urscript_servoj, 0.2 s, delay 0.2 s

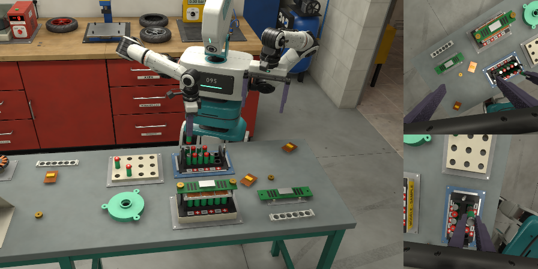R joints 128 20 -108 110 -57 77 -32, 357 -45 166, 0 -1 -100, -93 -37 0, 20. L joints 155 28 -133 70 141 -107 28, 437 250 395, 0 0 -100, 0 -100 0, 128. Torso joints 338. Base. Camera 1633 279 1094, -80 -17 -58, -23 97 4
servoj([2.2366, 0.3537, -1.8771, 1.9113, -0.9921, 1.3495, -0.5591]) # right
rq_move(215) # right
servoj([2.7031, 0.4839, -2.3188, 1.2217, 2.4661, -1.8678, 0.4917]) # left
rq_move(0) # left
set_torso([0.338])
set_base([0.000, 0.000, 0.0000])

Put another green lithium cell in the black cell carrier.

servoj([2.2210, 0.0946, -1.8242, 1.8033, -0.9580, 1.2865, -0.4184]) # right
rq_move(231) # right
servoj([2.7028, 0.4834, -2.3186, 1.2203, 2.4668, -1.8681, 0.4918]) # left
set_base([0.000, 0.000, -0.0001])
